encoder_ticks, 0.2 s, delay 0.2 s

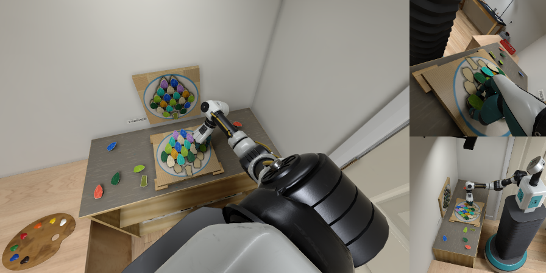R joints 19 30 74 63 -95 -90, 421 -354 41, 0 -3 -100, 9 100 -3, 18, tips 15 25 124, 15 72 125, 6 44 69, -10 41 62, -21 40 56. Torso joints 451. Base. Head -40 52. Camera 49 -54 746, 47 -39 -79, -64 -77 0
2262,2384,2884,2768,966,1027,18,15,25,124,15,72,125,6,44,69,-10,41,62,-21,40,56,451,0,0,2048,1592,2639

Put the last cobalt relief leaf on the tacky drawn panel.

2249,2414,2950,2802,966,1108,27,15,18,124,15,75,125,6,44,73,-10,41,64,-22,39,58,451,0,0,2048,1593,2638
